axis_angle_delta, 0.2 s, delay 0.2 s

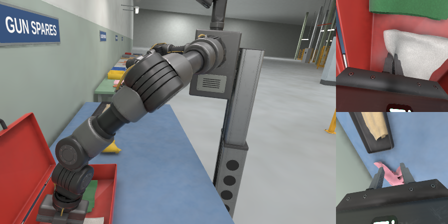R 624 -209 937, 41 10 -91, -88 -22 -42, 44. L 416 680 826, 26 9 -96, -91 -33 -27, 3. Base. Camera 78 1049 1351, 15 -94 -32, -98 -18 7

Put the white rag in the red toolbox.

right position: 0.0 0.0 0.0
left position: 0.9 0.4 1.0; rotation: -0.19 -0.98 0.00 0.5; gripper: 3.4
base: 0.0 0.0 0.0
